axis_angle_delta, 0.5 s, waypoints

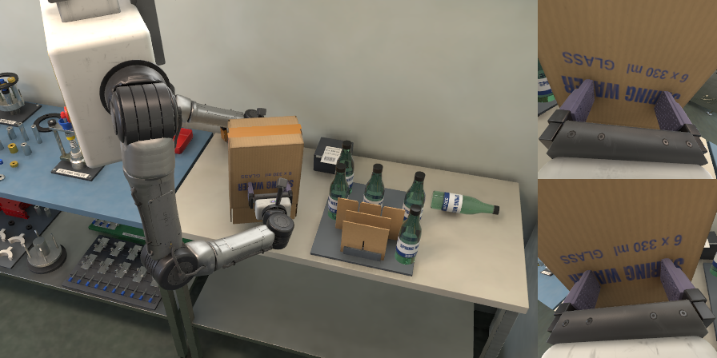R 356 -1 1049, 23 97 0, 97 -23 -7, 94. L 390 160 1047, -23 -97 0, -97 22 7, 94. Base. Camera -27 -1029 2039, 27 71 -66, 93 -37 -3

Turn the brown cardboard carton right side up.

right position: 0.0 0.3 0.1; rotation: 0.23 0.97 0.01 50.4
left position: -0.1 -0.3 0.2; rotation: 0.23 0.97 0.01 50.3; gripper: 9.4
base: 0.0 0.0 -0.1
